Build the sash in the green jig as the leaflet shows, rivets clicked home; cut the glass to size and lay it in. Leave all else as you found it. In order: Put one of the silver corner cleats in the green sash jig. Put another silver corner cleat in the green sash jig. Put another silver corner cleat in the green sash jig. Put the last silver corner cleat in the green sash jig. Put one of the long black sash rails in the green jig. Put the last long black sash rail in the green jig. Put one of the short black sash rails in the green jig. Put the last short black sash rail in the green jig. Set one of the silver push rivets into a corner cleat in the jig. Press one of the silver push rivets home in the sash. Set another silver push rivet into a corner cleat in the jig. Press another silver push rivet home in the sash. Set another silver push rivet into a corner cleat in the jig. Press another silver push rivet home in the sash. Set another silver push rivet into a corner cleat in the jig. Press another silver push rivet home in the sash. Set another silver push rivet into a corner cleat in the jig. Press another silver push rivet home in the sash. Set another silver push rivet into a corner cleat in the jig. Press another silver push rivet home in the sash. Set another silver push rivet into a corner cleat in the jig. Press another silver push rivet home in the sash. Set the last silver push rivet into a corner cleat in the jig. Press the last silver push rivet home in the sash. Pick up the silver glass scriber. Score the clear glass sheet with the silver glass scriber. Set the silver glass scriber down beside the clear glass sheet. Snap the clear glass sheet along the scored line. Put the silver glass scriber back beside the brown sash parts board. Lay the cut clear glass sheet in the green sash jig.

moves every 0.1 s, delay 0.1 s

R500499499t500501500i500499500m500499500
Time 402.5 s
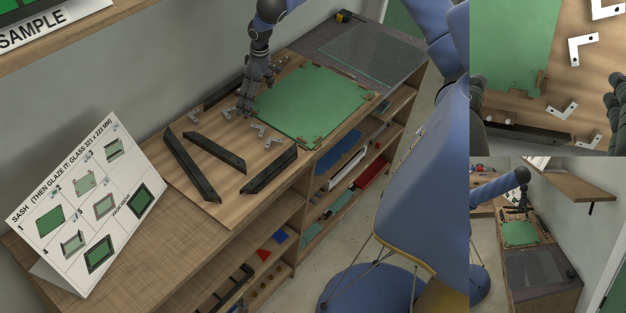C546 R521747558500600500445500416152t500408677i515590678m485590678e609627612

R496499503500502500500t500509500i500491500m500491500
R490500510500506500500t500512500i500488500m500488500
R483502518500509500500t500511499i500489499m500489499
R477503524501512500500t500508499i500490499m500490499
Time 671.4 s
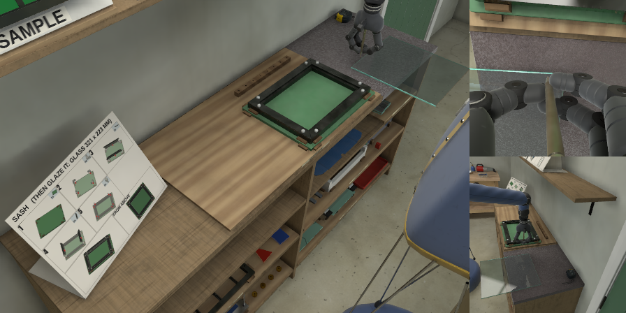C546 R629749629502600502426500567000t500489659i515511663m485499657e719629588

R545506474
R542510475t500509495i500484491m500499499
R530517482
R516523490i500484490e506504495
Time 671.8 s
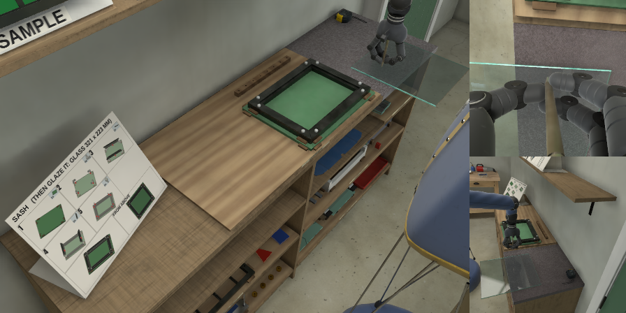C546 R648755618502600502426500567000t500488660i515511663m485500657e740633577

R506521495e499503501
R502514498t500511494m500497498e497502501
R501506498t500513492i500482488m500496497e498501501
Rt500510494i500484490m500498498e499501501
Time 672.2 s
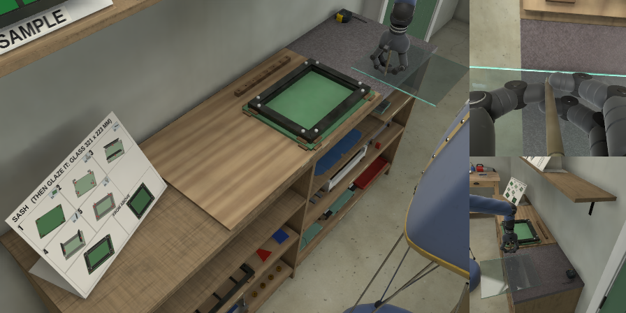C546 R650763617502600501426501567000t500488660i515511663m485500657e740634577

hold
Rt500509495m500498499
R500499499
R502505500502500502500
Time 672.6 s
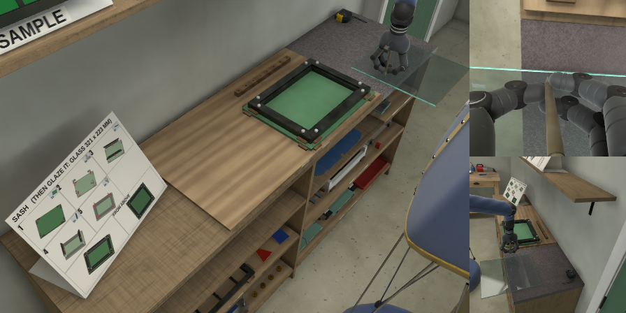C546 R650762617502600501426500567000t500488660i515511663m485500657e740634577

R503512501503500504500
R503512500503500504500t500510494i500483489m500497498
R502509499t500512492i500482488m500496497
R502506498t500514491i500480487m500494496
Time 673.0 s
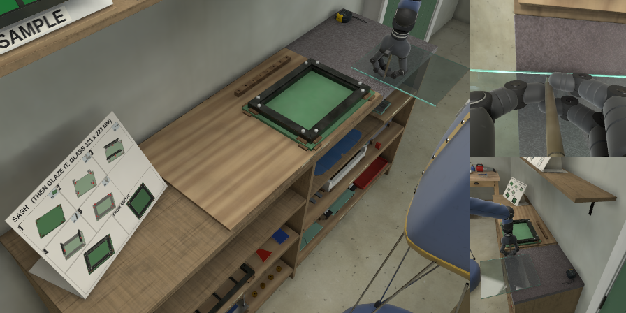C546 R651768618498600505426495567000t500488660i515511662m485500657e742634576

R502506498t500512493i500482489m500496498
R502506498t500514491i500480487m500495496
Rt500517488i500481489m500493495
Rt500519486i500480488m500492494
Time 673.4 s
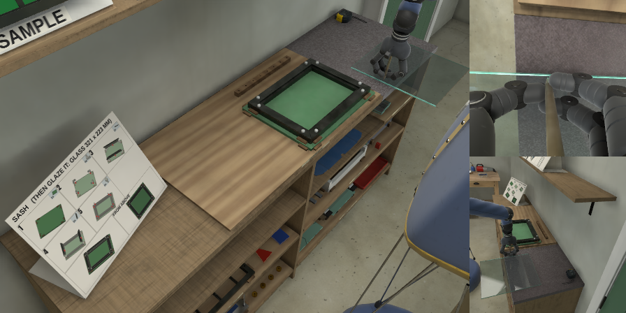C546 R651768618497600505426494567000t500488659i515511662m485499657e742634575

Rt500521485i500478487m500490493
hold
R502507498502500498500
R502509498504500496500t500520485
R503511498504499495500
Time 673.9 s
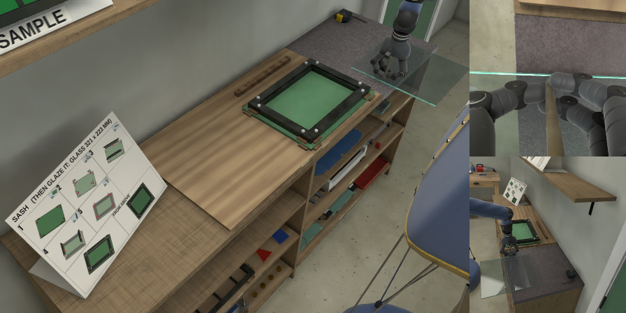C546 R651768617498600507426494567000t500489659i515511662m485499657e741634576

R504514498504500495500
R505515500504500496500
R503507502503500497500t500500501i500502501m500505503
R507499505502500498500t500501500i500501500m500504502
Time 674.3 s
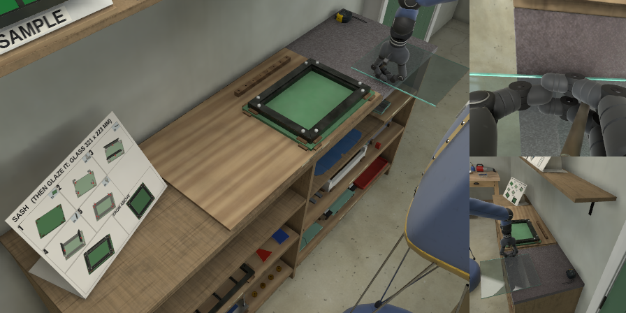C546 R652773618504599512425495566000t500494656i515502658m485499656e738635578

R512496509t500503499i500500499m500502501
R518496517t500506496i500496497m500498499
R523498524
R525499527t500503498i500497498m500500501
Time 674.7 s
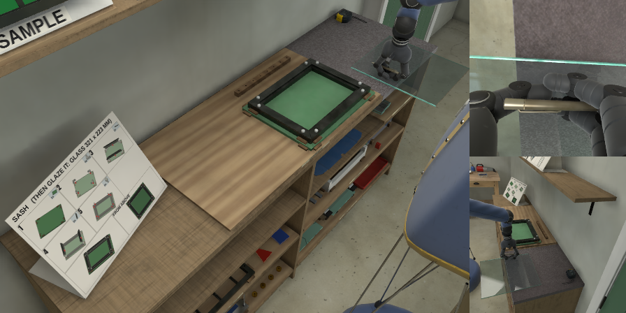C546 R659773624505599513425495566000t500494657i515504659m485502657e742634576

R526499528t500501499i500499499m500501501e507502494
R526498528e507503495
R525497527m500501501e504502497
R526498526t500502499i500498499e501501499
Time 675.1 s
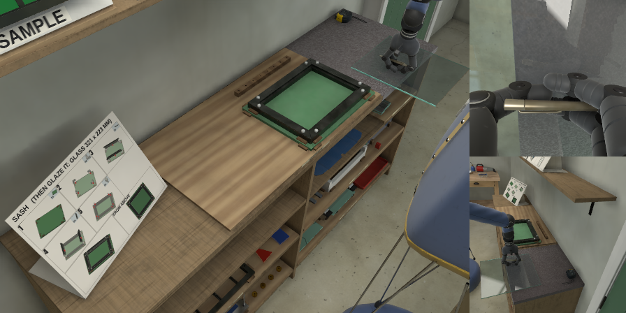C546 R670773637505599513425495566000t500494657i515505659m485502657e745635573

R526498527m500500501
R525498527
R525498527
R525498527
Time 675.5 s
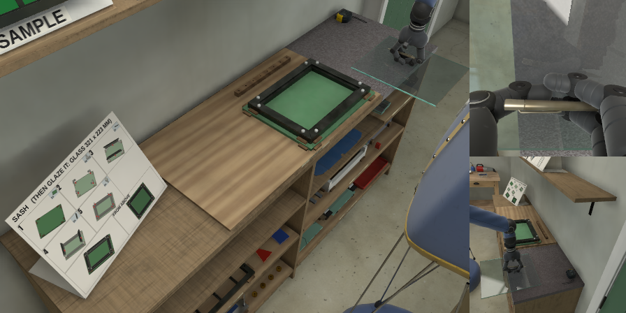C546 R681773650505599513425495566000t500494657i515505659m485502657e746635573

R526497527m500501501
R525497527
R525498527t500501499i500499499
R525498526
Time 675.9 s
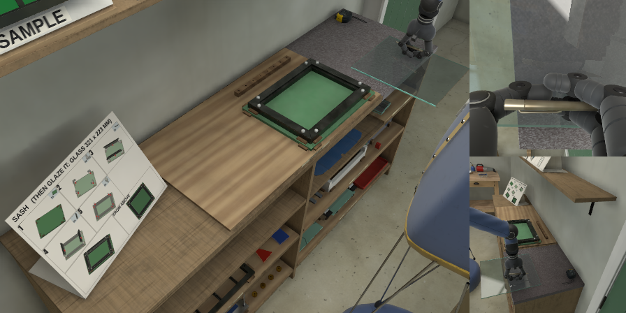C546 R691773661504599513425495566000t500494657i515505659m485502657e745634573

R524498525t500502499i500498499m500500501
R519498520
R514497515t500501499m500501501
R510497510i500499499
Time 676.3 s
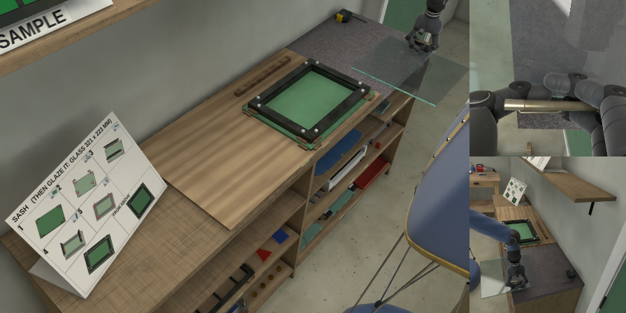C546 R702773673504599513425495566000t500494657i515505659m485502657e741634576

R507498506
hold
R501498499i500498499
hold
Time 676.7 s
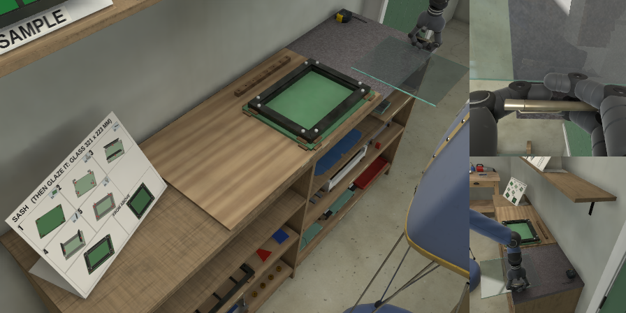C546 R705773676505599513425495566000t500493657i515505659m485502657e740634577

hold
R501492498
R501486498
R499484498
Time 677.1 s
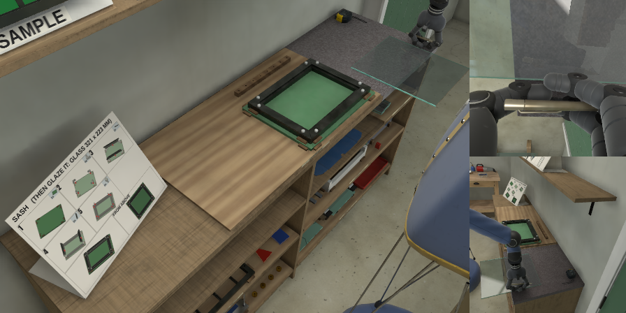C546 R705771676505599513425495566000t500493657i515505659m485502657e741634576

R497484497
R490485495
R482488492499500500500e491503505
R477491490498500500500e489503507
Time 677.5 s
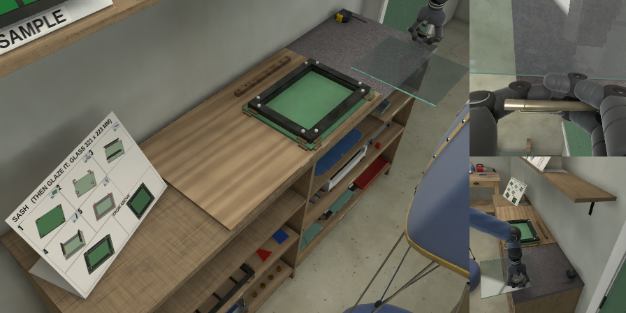C546 R701765674505599513425495566000t500493657i515505659m485502657e743634575

R474492489498500501500
R473493488498500501500
R474493488498500500500
R474493488498500500500
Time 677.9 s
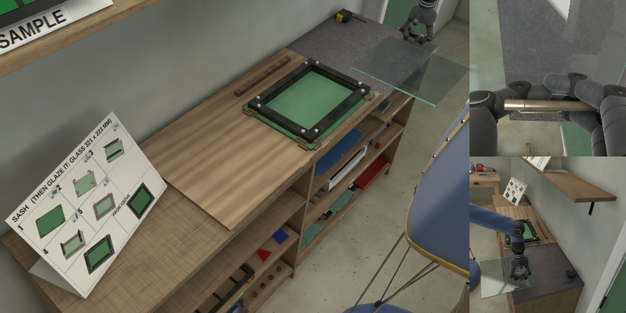C546 R689763670504599510425496566000t500493657i515505659m485502657e740634577

R474493488498500501500
R473493488498500501500
R474493488498500501500
R474493488498500501500
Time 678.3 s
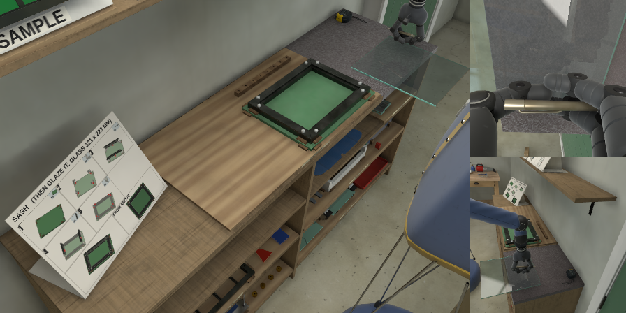C546 R677760665503600508425497566000t500493657i515505659m485502657e737633579

R474493488498500501500
R473493488498500501500
R474494488498500501500
R475494488498500501500
